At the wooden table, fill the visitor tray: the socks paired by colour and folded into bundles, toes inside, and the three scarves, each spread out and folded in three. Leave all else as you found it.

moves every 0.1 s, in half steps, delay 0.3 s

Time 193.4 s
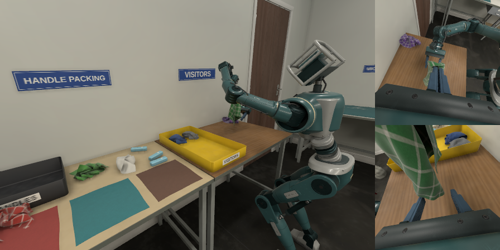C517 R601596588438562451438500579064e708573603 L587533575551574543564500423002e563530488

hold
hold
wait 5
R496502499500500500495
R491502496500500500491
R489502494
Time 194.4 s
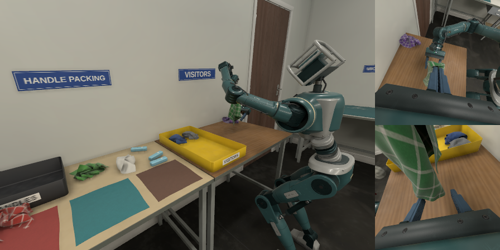C517 R601596588438562451439500579064e708573603 L587533575551574543564500423002e563530488

R491502496
R494502498
hold
hold
hold
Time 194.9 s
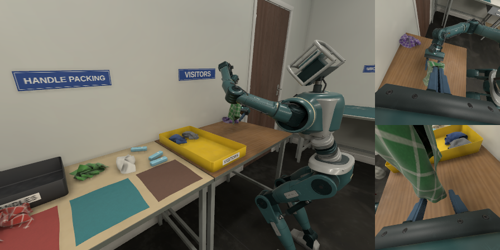C517 R598596587438562451439500579055e705574602 L588533575551574543564500423002e563530488

R500498500500500500460
R500500500500500500460
R500500500500500500460
R500500500500500500460
R500500500500500500490
R500500500500500500490
R500500500500500500490
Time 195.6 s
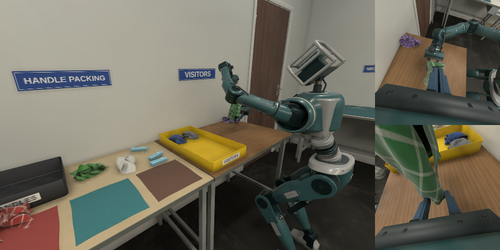C517 R598596587438562451439500579023e705574602 L587533575551574543564500423002e563530488

R500500500500500500490
R500500500500500500492
R500500500500500500493
R500500500500500500495
hold
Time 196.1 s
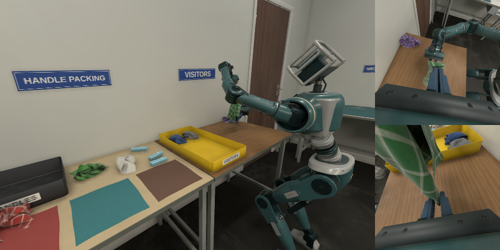C517 R598596587438562451439500579006e705574602 L587533575551574543564500423002e563530488

hold
hold
hold
hold
hold
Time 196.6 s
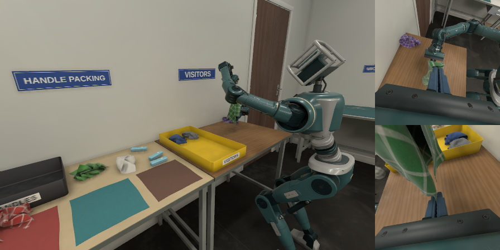C517 R598596587438562452439500579002e705574602 L587533575551574543564500423002e563530488

hold
hold
hold
R518488513501500498500 L496504499
R534478528 L490508500499502502500
R540470533502500497500 L487512500
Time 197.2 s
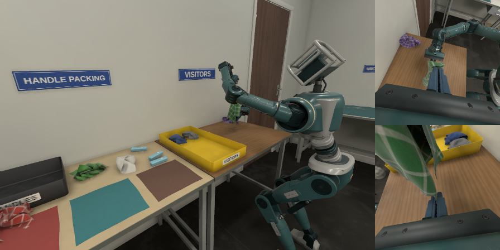C517 R598596587438562452439500579002e705574602 L587533575551574543564500423002e563530488

R539470532504500495500 L488512503
R536466532504500495500 L486512502499500502500
R532464531502500497500 L486514502
R530462530504500495500 L488516503499502502500
R528460529505500494500 L486516502
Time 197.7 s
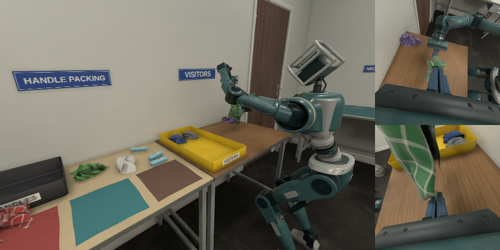C517 R608589595440565453439500579002e712569605 L584535575551575542563500423002e563531488

R527458528504500495500 L488514503499500502500
R525456526504500495500 L486516502499500502500
R522454524505498494500 L488518503499502502500
R519452524505500494500 L486518502499502502500
R516448525505500494500 L488520503
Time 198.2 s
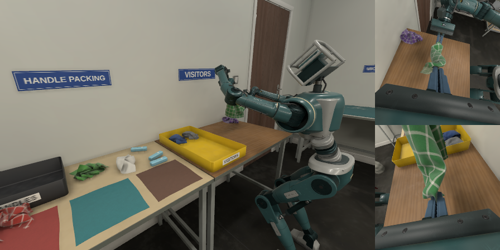C517 R616577603443569456439500579002e715562606 L581540576550576540563500422002e563533489

R516444525505500494500 L486522505499500502500
R513442522506500492500 L486522505498500503500
R512440524506500492500 L486522505
R509436524506500492500 L486524505499502502500
R507438520506500492500 L486524505499502502500
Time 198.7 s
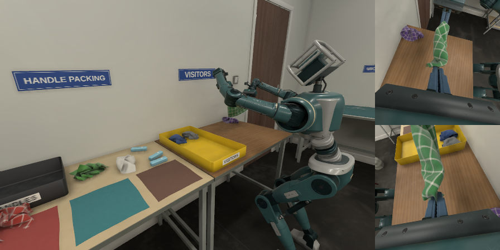C517 R620562610447575459439500579002e712551606 L577546577549578539562500422002e563535490

R504462511 L493516502
hold
R500500500 L500500500
hold
hold
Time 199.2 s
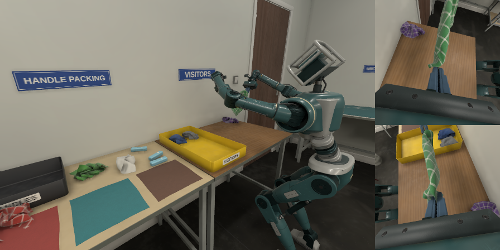C517 R622550615451579462439500579002e707542604 L575550578549579538561500421002e562537490

hold
hold
hold
hold
R499504502 L500504500
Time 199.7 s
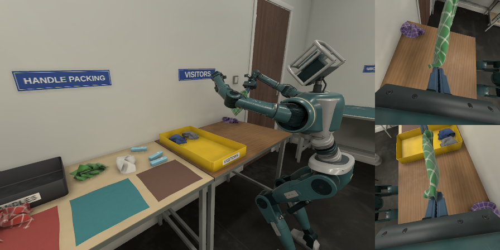C517 R622550614451579462439500579002e707542604 L574550578549579538561500421002e562537490

R495530506501500498500 L496528505
R493556510 L493556510499500502500
R493568510 L493568510e492524494
R497566508501500498500 L495566506499500502500
R498562503 L498562503
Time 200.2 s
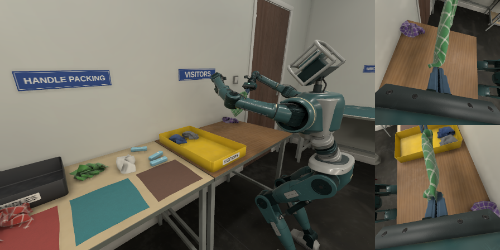C517 R621557615452579462439500579002e707545605 L574556579548579537561500421002e562540490

R498560503501500498500 L499560502499500502500
R499558502502500497500 L499556502498500503500
R500554500e510516503 L500554500
R505550494502500497500 L504552495499500502500
R508550489502500497500 L508550486498500503500
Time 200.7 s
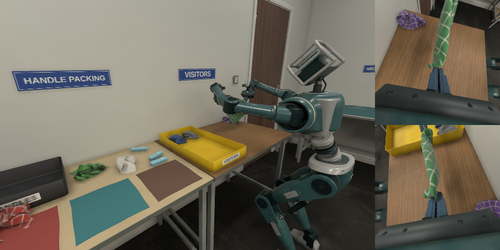C517 R620574617453580464439500579002e710554606 L573574580547581536561500421002e560546489

R516548479502500497500 L515548476498500503500
R523544470502500497500 L522546471499500504500
R529542464502500497500 L528544463496500505500
R530544463504500495500 L530542460496500505500
R530544460 L528542459498500503500
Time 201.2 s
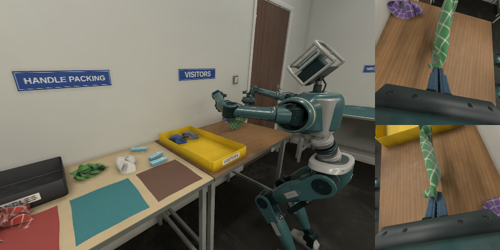C517 R624587612455583466439500579002e717559606 L576588575544583535561500421002e557552483

R530542460502500497500 L528540459498500503500
R529544462501500496500 L529540462
R528544463 L529542462497500500500e494508471
R528546463501500498500 L527542460496500502500
R530546463502500497500 L530538460
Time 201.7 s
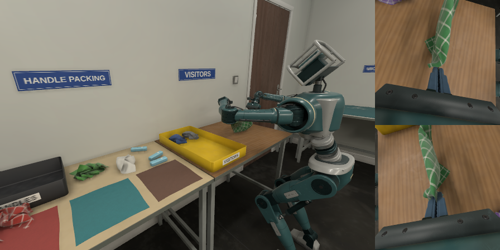C517 R632599601458585468439500579002e728564606 L585599565541585533561500421002e555556473

R531544458 L530540460499500502500
R531544458 L528538459
R534546458501500498500 L531538456
R530542460 L531534458499502502500
R518524476 L519520474
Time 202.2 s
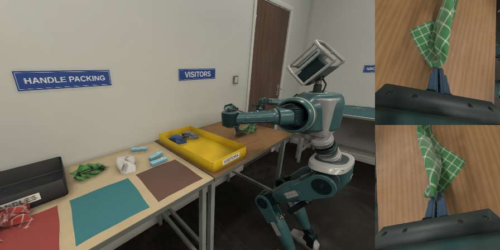C517 R642613589460586469439500579002e737568604 L594611552540586531562500421002e554559464

R506508492
hold
hold
R500500500500500500518
hold
hold
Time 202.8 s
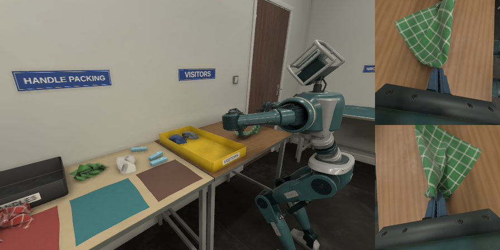C517 R645618585460586469439500579002e742570602 L597615548539587530561500421002e554561461

hold
R500500500500500500514
hold
hold
hold
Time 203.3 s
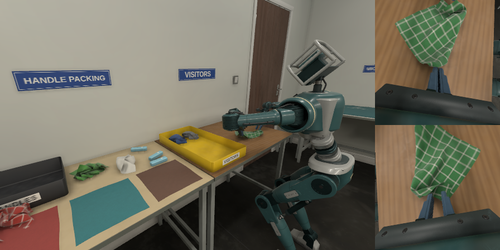C517 R645618585460586469439500579024e742570602 L597615548539587530561500421002e554561461

R500500500500500500506
hold
R500498503
R502482514504504495500
R506460529507512490500
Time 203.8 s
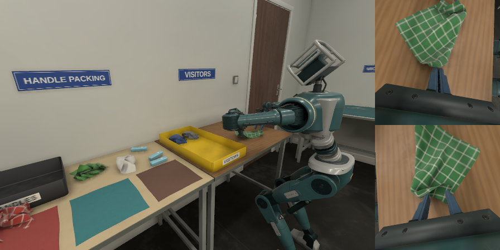C517 R645618585460586469439500579040e742570602 L597615548539587530561500421002e554561461

R503446540508520486500
R500444547510526483500
R489458542509528484500
R479478532506526485500
R471490526505524486500
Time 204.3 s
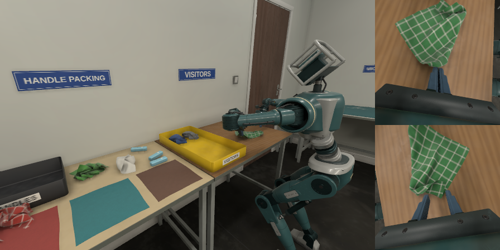C517 R645609592464591478448500586040e739564604 L597615548539587530561500421002e554561461

R466494522504526488497
R461496518504526488500
R455496516504526488500
R448496513503528490500e436482502
R441496508502528491500
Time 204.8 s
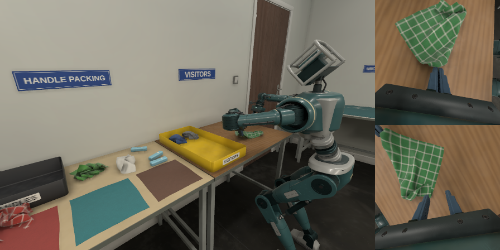C517 R637604600474596492474501596037e725561606 L597615548539587530561500421002e554561461

R433496502502528491500
R428498499500528493497
R450500497501520496500
R481500498
hold
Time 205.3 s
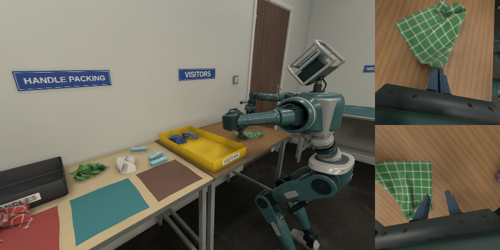C517 R622603602482598499498501600037e704557604 L597615548539587530561500421002e554561461

hold
hold
hold
R495502496501484498500
R489502494502470497500
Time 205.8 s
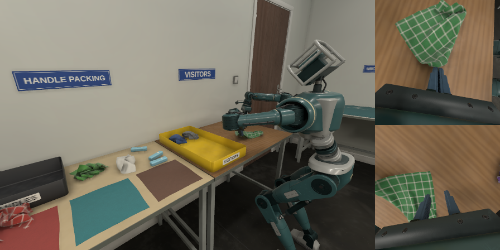C517 R618603602483599501504500600034e701557604 L597615548539587530561500421002e554561461

R488502493502464497500
R488500493502464497500
R488500493502464497500
R488502493504464495500
R488504496504464495500
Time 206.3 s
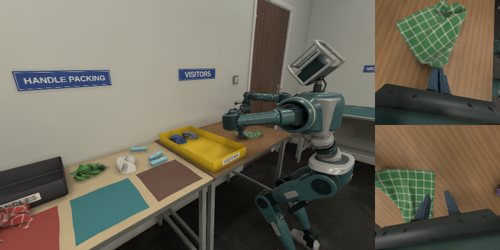C517 R615603601485599498479499598034e698556603 L597615548539587530561500421002e554561461

R489504494501466496500
R489504494501468496500
R489504494502468497500
R489504494502468497500
R491506496502468497497
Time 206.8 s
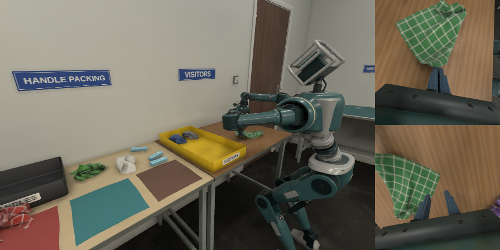C517 R612604599491599496448499585034e692556600 L597615548539587530561500421002e554561461

R491506496502470497500
R491506496502472497500
R491506496502472497500
R491508496502474497500
R491508496502476497500
